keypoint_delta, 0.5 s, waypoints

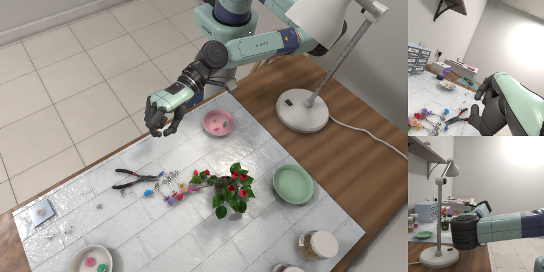R -88 486 261, -30 73 -62, -62 -64 -46, 1, tips 18 35 107, 19 59 108, 6 43 74, -10 40 66, -21 39 60. Camera 606, 3 88 48, 100 -4 0

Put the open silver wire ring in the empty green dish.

R511519473487485488502480482t500500500i500500500m500500500r500500500l500500500
